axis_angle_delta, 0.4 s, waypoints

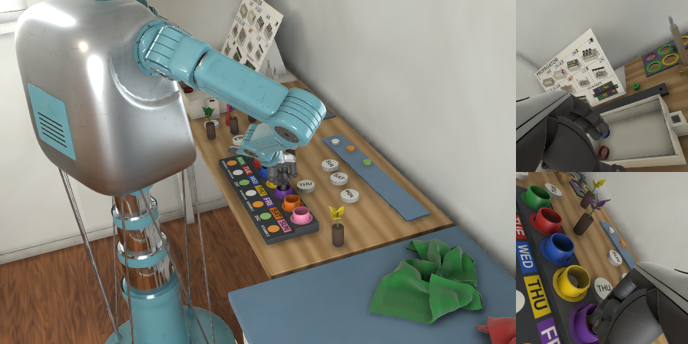R 311 -269 51, 0 0 -100, 100 9 0, 0, tips 21 44 81, 17 48 125, 6 44 75. L 472 399 243, 0 0 -100, -100 -8 0, 47, tips 15 -16 125, 21 -78 126, 4 -78 126. Base. Camera -688 -1311 983, 56 64 -52, 72 -69 -8

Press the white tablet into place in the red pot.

right position: 1.0 2.1 4.3; rotation: 0.30 -0.21 -0.93 0.3; thumb: 0.0 0.1 0.0; index: 0.0 0.0 -0.1; middle: 0.0 0.0 0.0
left position: 0.0 0.0 0.0; rotation: 0.16 -0.15 -0.98 0.3; gripper: 4.7; thumb: 0.0 0.1 0.0; index: 0.0 0.1 0.0; middle: 0.0 0.0 0.0
base: 0.0 0.0 0.0
